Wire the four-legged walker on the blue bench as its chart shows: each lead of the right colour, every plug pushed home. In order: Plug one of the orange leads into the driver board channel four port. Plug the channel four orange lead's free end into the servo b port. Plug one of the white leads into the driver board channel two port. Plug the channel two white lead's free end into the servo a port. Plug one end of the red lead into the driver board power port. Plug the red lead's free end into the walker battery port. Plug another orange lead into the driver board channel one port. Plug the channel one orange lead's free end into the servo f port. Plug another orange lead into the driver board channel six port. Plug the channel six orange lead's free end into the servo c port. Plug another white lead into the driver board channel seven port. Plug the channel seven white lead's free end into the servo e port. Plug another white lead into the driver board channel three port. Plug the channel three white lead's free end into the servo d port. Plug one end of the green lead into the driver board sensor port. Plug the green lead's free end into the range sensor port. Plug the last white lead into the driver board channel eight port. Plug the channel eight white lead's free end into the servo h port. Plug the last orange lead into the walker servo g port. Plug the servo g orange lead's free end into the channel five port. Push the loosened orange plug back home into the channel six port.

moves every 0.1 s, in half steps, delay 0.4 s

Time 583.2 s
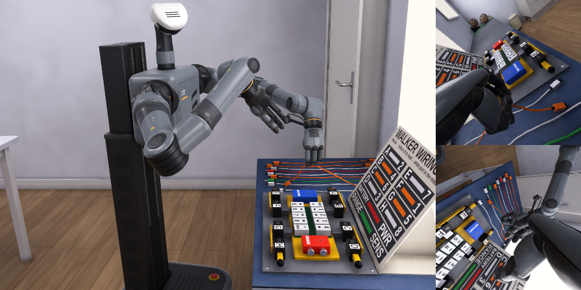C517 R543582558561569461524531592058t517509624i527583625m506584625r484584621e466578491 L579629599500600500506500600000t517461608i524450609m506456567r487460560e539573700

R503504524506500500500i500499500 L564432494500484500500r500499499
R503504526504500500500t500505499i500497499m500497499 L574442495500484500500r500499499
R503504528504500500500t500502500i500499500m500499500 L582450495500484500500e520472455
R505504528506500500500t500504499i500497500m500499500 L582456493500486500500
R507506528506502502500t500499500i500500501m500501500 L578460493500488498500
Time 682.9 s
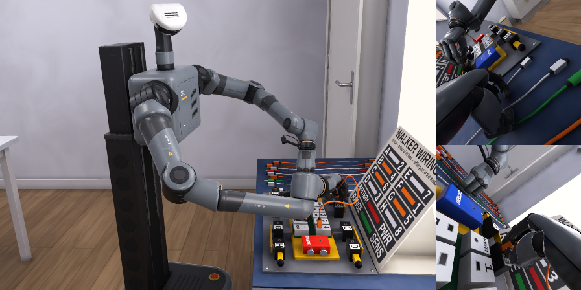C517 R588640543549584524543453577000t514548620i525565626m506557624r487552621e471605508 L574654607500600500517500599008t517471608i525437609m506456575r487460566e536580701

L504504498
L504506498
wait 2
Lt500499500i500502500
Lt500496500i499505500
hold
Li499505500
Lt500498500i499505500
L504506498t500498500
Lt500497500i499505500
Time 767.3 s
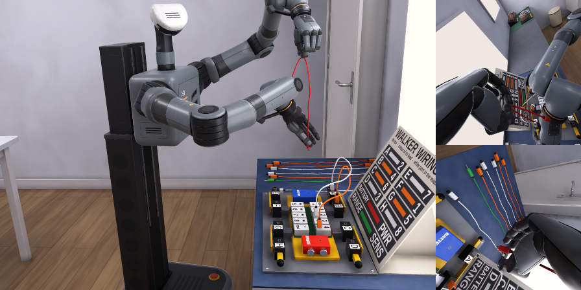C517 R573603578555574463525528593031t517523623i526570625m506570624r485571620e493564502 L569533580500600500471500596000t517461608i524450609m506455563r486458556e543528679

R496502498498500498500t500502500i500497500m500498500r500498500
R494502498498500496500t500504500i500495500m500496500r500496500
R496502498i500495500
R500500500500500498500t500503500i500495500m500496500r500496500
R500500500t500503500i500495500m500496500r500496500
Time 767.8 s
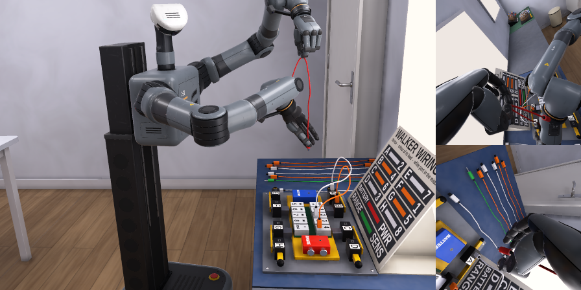C517 R572603578555575463525528593030t517523623i526570625m506570624r485571620e494564502 L569533580500600500471500596000t517461608i524450609m506455563r486458556e543528679

Rt500503500i499495500m500496500r500496500
Rt500503500i499494500m500496500r500496500
Rt500503500i499494500m500496500r500496500
Rt500503500i499494499m500496500r500496500
Rt500504500i499494499m500496500r500496500
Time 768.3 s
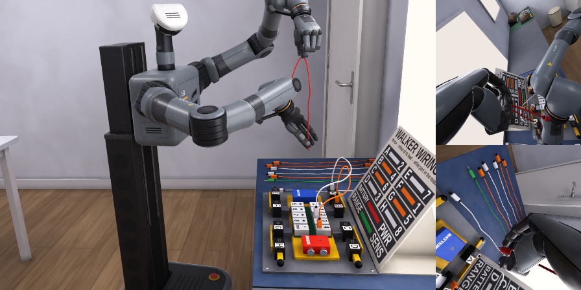C517 R572603578556574462525528593020t517528623i525563625m506565624r486565620e493564501 L569533580500600500471500596000t517461608i524450609m506455563r486458556e543528679

Rt500499500i500499500m500496500r500496500
Rm500496500r500496500
Rm500495500r500496500
Rm500495500r500496500
Rt501506499i500496499m500499500r500496500
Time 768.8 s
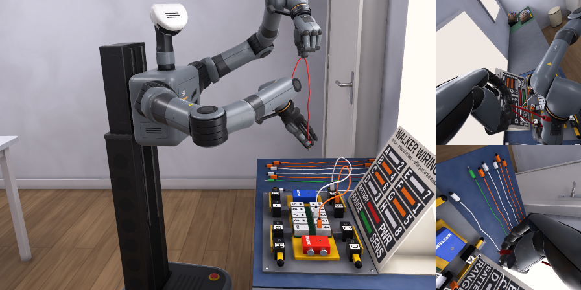C517 R572603578556574462525528593009t516531624i524556625m506558624r486558621e493564501 L569533580500600500471500596000t517461608i524450609m506455563r486458556e543528679

Rt502519495i499489496m500497498r500495500
Rt503529489i499483493m500495496
Rt504530487i498481491m500493495
Ri498479491m500491496r500498500
Ri498479490
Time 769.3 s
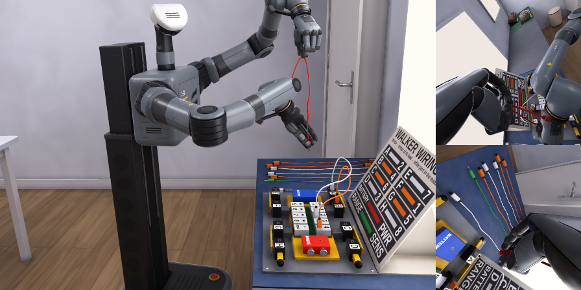C517 R572603578556574462525528593006t517531623i524555625m506553624r487552621e493564501 L569533580500600500471500596000t517461608i524450609m506455563r486458556e543528679

Rt506526489
Rt507526489m500491495
hold
hold
hold
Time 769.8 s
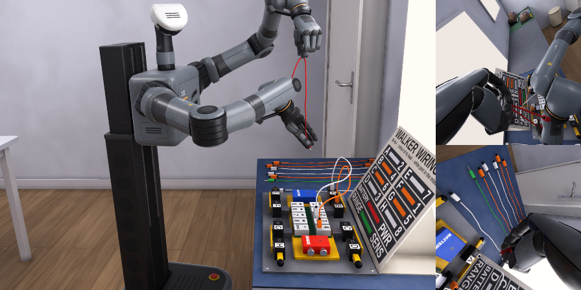C517 R572603578556574462525528593001t514536622i524555625m506553624r487548621e493564501 L569533580500600500471500596000t517461608i524450609m506455563r486458556e543528679

hold
R499500484508502502500 L502504490
R499500468516506503500 L503512478
R498498454522508505500 L507522470
R496498448526508505500 L513532469
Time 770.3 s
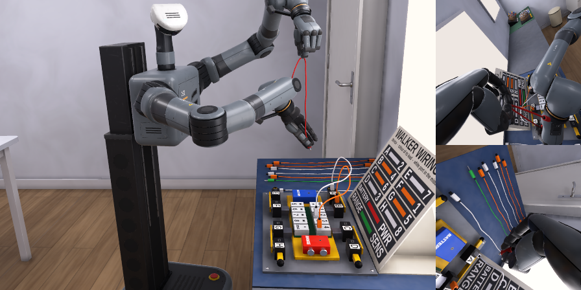C517 R572603578556574462525528593001t515536622i524554625m506552624r487548621e493564501 L569533580500600500471500596000t517461608i524450609m506455563r486458556e543528679

R496498444528510505500t508527489i498479490 L519542471500500498500
R496498440530510507500 L521546473
R498498438532510507500t506529487i498479491m500491496r500499500 L523548473
R498500438532510507500 L525550473
R496500438532512507500 L523548471e507514482
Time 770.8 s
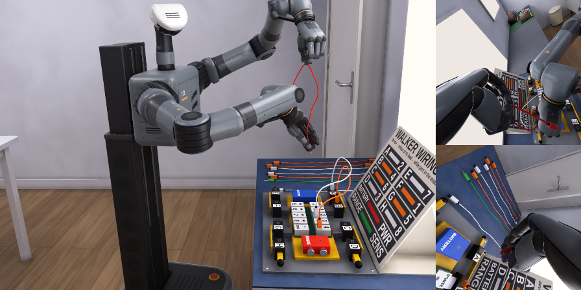C517 R571603568551582474530512595001t515536622i524554625m506552624r487548621e483566495 L571539573500600500471500596000t517461608i524450609m506455563r486458556e545529675

R496506440530510507500t506529487i498477490m500490495 L521552471
R496534448526508505500 L517572477
R497566462520508503500 L513596483
R499586480510504502500 L512604494
R500590496 L508600502e505540518
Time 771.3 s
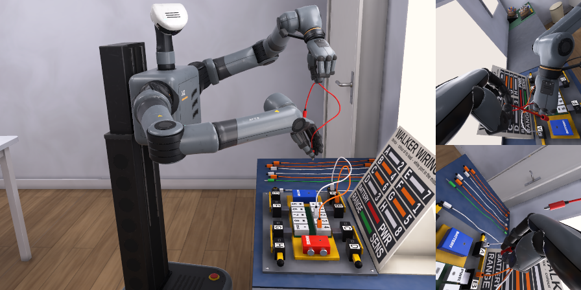C517 R569603552543590496540485590000t514537622i524555626m506553625r487547621e467570489 L578552565500600500471500596000t517461608i524450609m506455563r486458556e547534670

R500584502t507524491i498481492m500491496 L502586504
R498570502t506521492i499483493 L498570504
R498554500i499482493 L498554502
R500540500t506522492 L500540500
R500522500 L500520500
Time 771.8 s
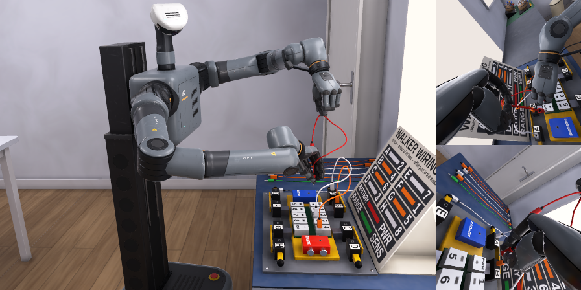C517 R569623545541591506544475586000t513537622i524554626m506553625r487547621e459581490 L581578563500600500471500596000t517461608i524450609m506455563r486458556e550545670

hold
hold
hold
hold
hold
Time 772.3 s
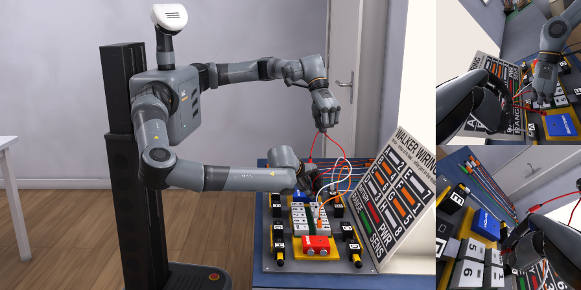C517 R569634546541591505544475587001t513536623i524554626m506553625r487547621e459588493 L581589563501600500471500596000t517461608i524450609m506455563r486458556e550551672

R500500500502500502500 L500500500
R498502498508502502500
R498504496514502501500
R498508498512500502500
R498508500508500502500
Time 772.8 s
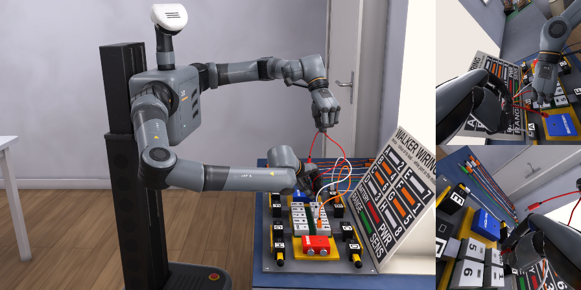C517 R569634545541591505544475587001t513536623i524554626m506553625r487547621e459588493 L581589563501600500471500596000t517461608i524450609m506455563r486458556e550551672

R500508500
R500506500
R500506500
R500506500
hold
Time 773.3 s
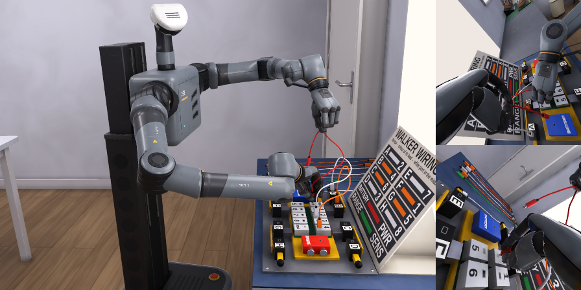C517 R568636545539591514545468583001t513536623i524554626m506553625r487547621e458591494 L581589563501600500471500596000t517461608i524450609m506455563r486458556e550551672

R498502500
hold
hold
Rt506526490i498480492m500490496
Rt507529488i498478491m500489495
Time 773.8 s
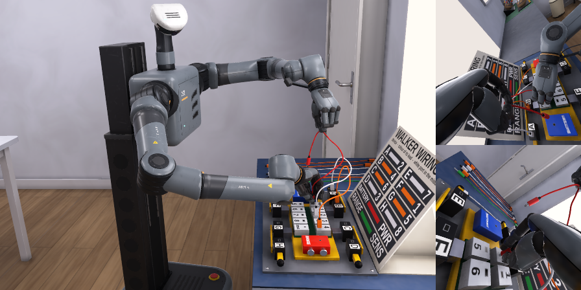C517 R569637545540591514545468583001t513536623i524554626m506553625r487547621e458592495 L581589563501600500471500596000t517461608i524450609m506455563r486458556e550551672

R502508502498500502500t508532485i498477489
R502514502496500504500m500489494
R502516500496498506500i498478490
R502516498496498506500
R500518498496500504500
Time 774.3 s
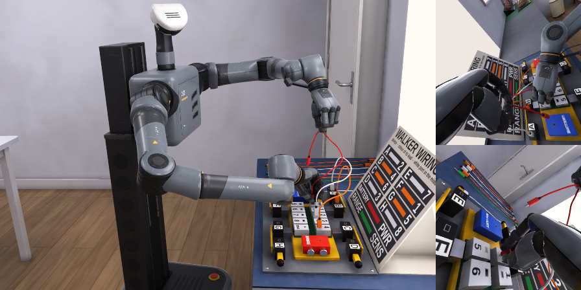C517 R568637545540591513545468583000t512536623i524552625m506552625r487547621e458592495 L581589563501600500471500596000t517461608i524450609m506455563r486458556e550551672

R500520496
R500522496
R500522496
R500524496
R500526494
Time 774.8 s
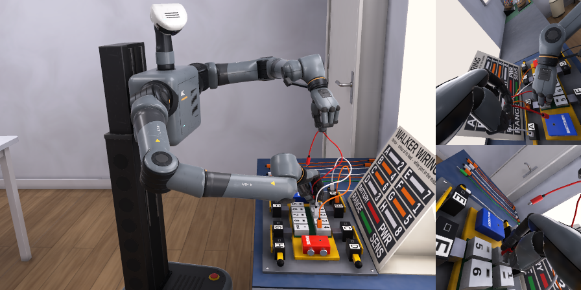C517 R569638546537592511545472585000t512537622i524554626m506553625r487547621e460591495 L581589563501600500471500596000t517461608i524450609m506455563r486458556e550551672

hold
hold
R500526494
hold
hold
